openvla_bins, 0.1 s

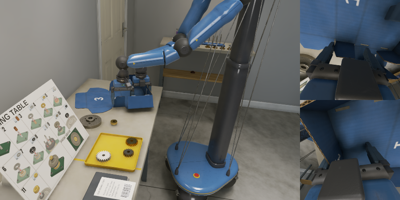R -55 -30 1481, -1 89 47, -97 11 -23, 94. L -155 5 1346, -6 89 45, 97 -6 25, 94. Base. Camera 666, 6 -89 -45

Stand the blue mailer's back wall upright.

128 128 128 128 128 128 255 132 123 127 129 129 126 255 128 128 128
